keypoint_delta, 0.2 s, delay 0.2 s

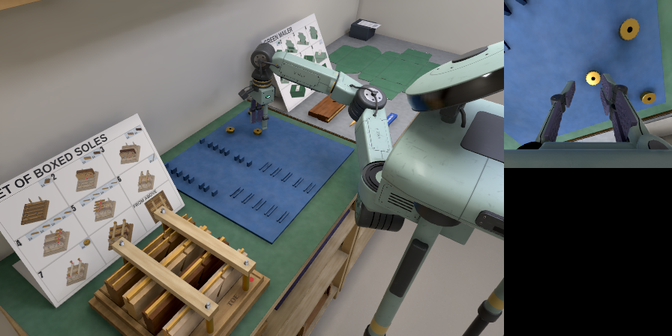R 53 760 1179, 0 100 0, -49 0 87, 44. Base. Camera 831, 2 64 77, 100 -3 0

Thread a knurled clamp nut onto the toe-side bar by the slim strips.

R498503502499501502499500502
